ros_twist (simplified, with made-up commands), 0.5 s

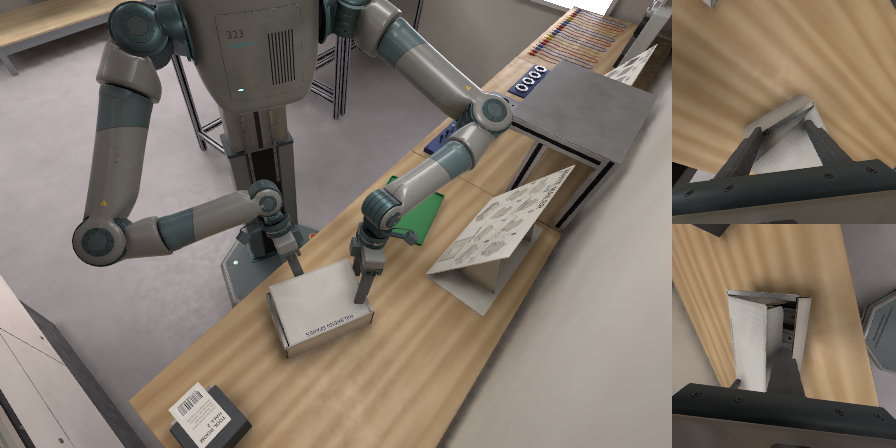R 492 -56 90, 45 15 -88, -89 7 -44, 0. L 560 71 99, 12 -19 -98, 92 -35 18, 80. Base. Camera 943 -199 954, -54 28 -79, 40 91 4

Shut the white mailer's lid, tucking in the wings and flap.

right_twist: {linear: {x: -0.058, y: -0.003, z: 0.073}, angular: {x: -0.04, y: 0.39, z: 0.07}}
right_gripper: {position: 0.000}
left_twist: {linear: {x: -0.001, y: -0.002, z: -0.003}, angular: {x: -0.01, y: 0.04, z: 0.00}}
left_gripper: {position: 0.080}
cmd_vel: {linear: {x: 0.000, y: 0.000}, angular: {z: 0.000}}
